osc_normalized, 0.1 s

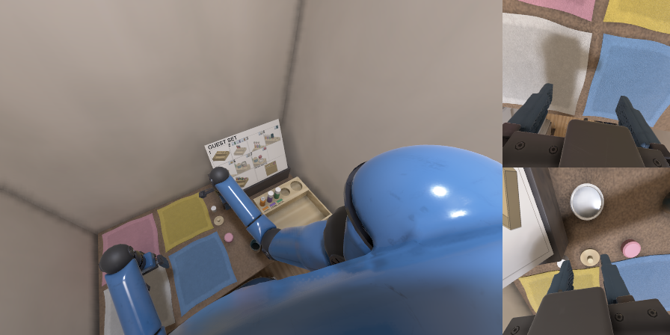R 509 -128 155, 0 -1 -100, -100 -1 0, 42. L 377 237 163, 0 0 -100, 1 -100 0, 94. Base. Camera 97 -37 927, 55 -31 -78, -49 -87 0

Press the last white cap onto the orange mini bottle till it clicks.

[0.066, 0.103, -0.019, 0.000, 0.000, 0.000, 0.11, 0.000, 0.000, 0.000, 0.000, 0.000, 0.000, -1.00, 0.000, 0.000, 0.000]
